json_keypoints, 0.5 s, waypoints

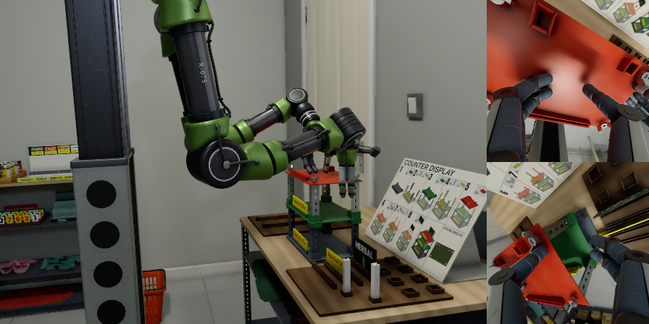R 526 23 236, 19 39 -90, -41 -80 -44, 62, tips 0 -39 146, 12 40 146, -12 40 147. L 499 177 259, 6 -14 -99, 34 -93 15, 43, tips 0 30 145, 12 -30 147, -12 -30 147. Base. Camera 23 -1069 474, 18 97 -14, 98 -19 -3
{"right": {"points": [502.4, -23.5, 344.1, 542.5, 56.2, 254.0, 509.2, -9.4, 218.3], "thumb": [0.0, -38.7, 145.8], "index": [11.5, 40.3, 146.4], "middle": [-11.5, 40.2, 147.0]}, "left": {"points": [491.9, 194.8, 377.3, 509.3, 148.4, 263.6, 488.1, 206.6, 253.9], "thumb": [0.0, 30.2, 145.3], "index": [11.5, -29.7, 146.5], "middle": [-11.5, -29.6, 146.6]}, "base": [0.0, 0.0, 0.000]}

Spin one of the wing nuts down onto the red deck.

{"right": {"points": [539.5, -12.2, 343.8, 580.3, 69.0, 254.4, 545.5, 0.0, 217.1], "thumb": [0.0, -42.0, 145.7], "index": [11.5, 40.4, 147.1], "middle": [-11.5, 40.6, 147.0]}, "left": {"points": [490.7, 196.9, 362.8, 510.1, 144.4, 250.7, 486.5, 211.3, 238.4], "thumb": [0.0, 30.3, 145.3], "index": [11.5, -41.2, 148.6], "middle": [-11.5, -37.7, 149.6]}, "base": [0.0, 0.9, 0.001]}
